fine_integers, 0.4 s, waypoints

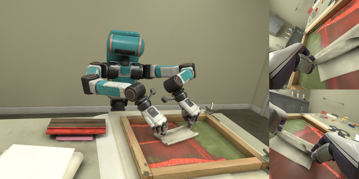R 762 52 38, -8 37 -92, 93 37 7, 0, tips 13 44 121, 18 55 121, 7 33 70, -8 28 64, -17 31 56. L 713 215 36, -5 21 -98, -86 -51 -7, 0, tips 9 -44 121, 18 -47 118, 6 -33 71, -8 -29 64, -17 -31 57. Camera 1465 -302 504, -90 26 -34, 24 96 10
76192,5160,3801,-15717,-23586,-3912,0,1315,4387,12056,1775,5542,12086,705,3305,7049,-786,2836,6416,-1698,3128,5619,71314,21549,3650,-25925,14552,2219,0,925,-4365,12073,1847,-4678,11823,637,-3319,7073,-762,-2886,6405,-1704,-3114,5662

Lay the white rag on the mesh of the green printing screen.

75119,4782,2949,-15694,-23566,-3856,50,1716,5679,11508,1881,4144,11613,742,3257,7030,-801,2834,6319,-1656,3129,5683,70325,21251,2889,-25934,14563,2277,60,2221,-8343,9296,2617,-1255,9153,650,-3275,7019,-790,-2826,6296,-1658,-3117,5735
